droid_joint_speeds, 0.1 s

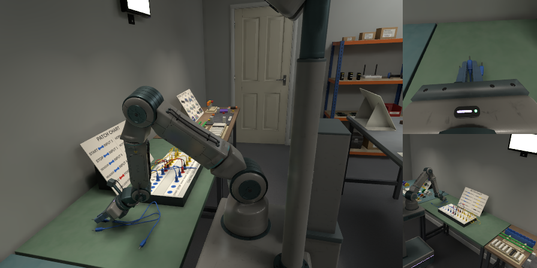R joints -17 45 -19 128 160 50 21, 620 41 39, 80 18 -57, 20 -98 -3, 11. Torso joints 522. Base. Camera -12 678 639, 28 -90 -32, -96 -28 -5

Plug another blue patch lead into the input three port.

[0.25, -0.52, 0.29, 0.14, 0.09, -0.31, 0.82, 1.00, -0.001, 0.000, 0.000, 0.00]
